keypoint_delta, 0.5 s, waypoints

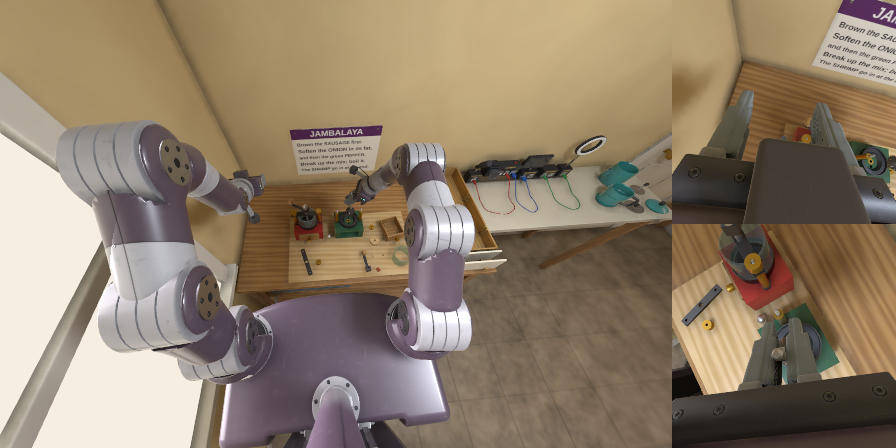R 52 732 565, -56 81 15, 27 0 96, 12. L -272 543 499, -13 57 81, 99 0 15, 60. Base. Camera 1840, 0 85 52, 100 0 0

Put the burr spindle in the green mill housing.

R496554507502500515496499492 L500500500 B500500500
